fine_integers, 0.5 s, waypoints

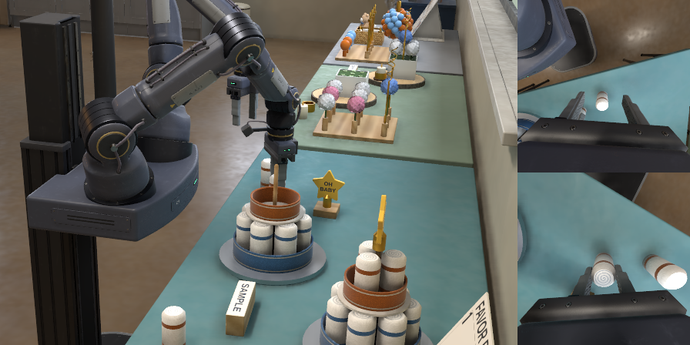R 375 144 69, 0 0 -100, -50 86 0, 40. L 253 279 191, 0 0 -100, 36 93 0, 69. Base. Camera 679 -1606 781, -19 91 -36, 98 21 3
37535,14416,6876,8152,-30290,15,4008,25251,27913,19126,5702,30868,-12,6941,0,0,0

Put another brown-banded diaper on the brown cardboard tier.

38670,13248,10573,7906,-30358,-88,3470,26455,27474,17953,5439,30924,-32,6941,-2,-1,-2
